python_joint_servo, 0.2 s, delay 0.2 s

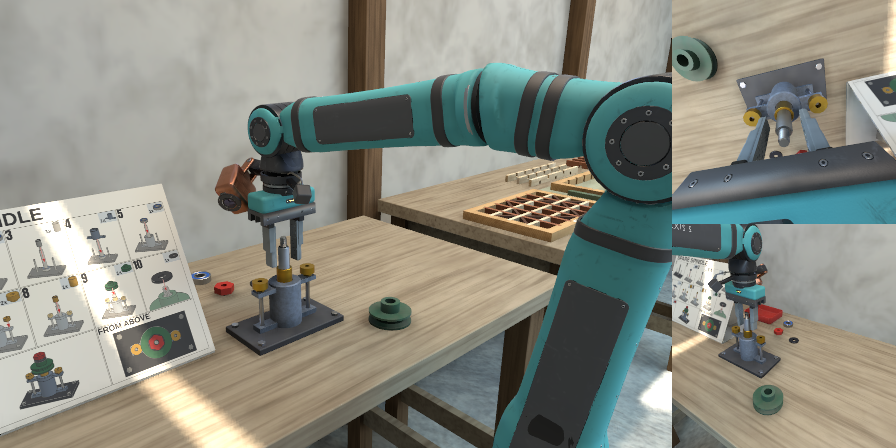R joints -16 -15 114 0 81 8, 482 120 139, 0 0 -100, -14 99 0, 43. Base. Camera -325 541 489, 80 -52 -31, -55 -84 0
arm.servo_j([-0.278, -0.264, 1.997, -0.002, 1.407, 0.135])
arm.gripper.move(0.043)
base.move(0.000, 0.000, 0.000)

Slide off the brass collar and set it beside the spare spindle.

arm.servo_j([-0.278, -0.260, 2.041, -0.001, 1.360, 0.135])
arm.gripper.move(0.003)
